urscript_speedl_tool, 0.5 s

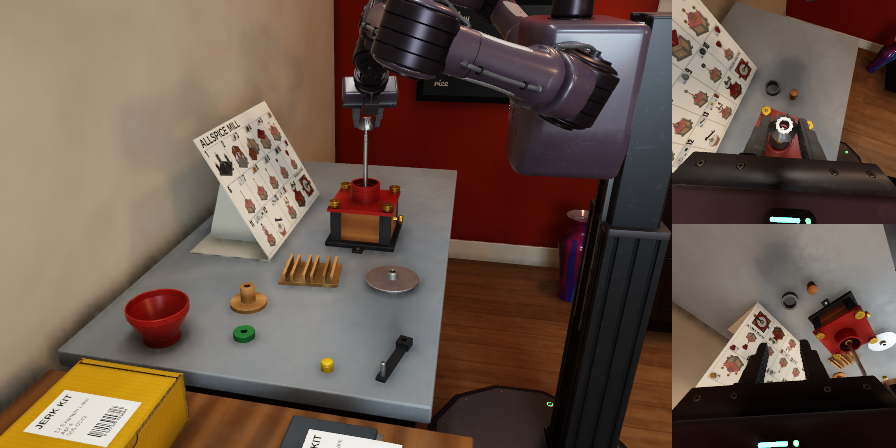R 72 252 1440, -27 95 -15, 65 7 -75, 40. L 65 275 1200, -2 76 65, 100 0 3, 35. Base. Camera 553, 0 40 92, 100 1 0

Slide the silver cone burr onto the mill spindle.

speedl(in_tool([0.000, 0.000, 0.000, 0.00, 0.00, 0.00]), a=5) # right
rq_move(162) # right
speedl(in_tool([-0.017, -0.001, 0.018, 0.00, 0.00, 0.00]), a=5) # left
rq_move(255) # left
set_base([0.000, 0.000, 0.000])
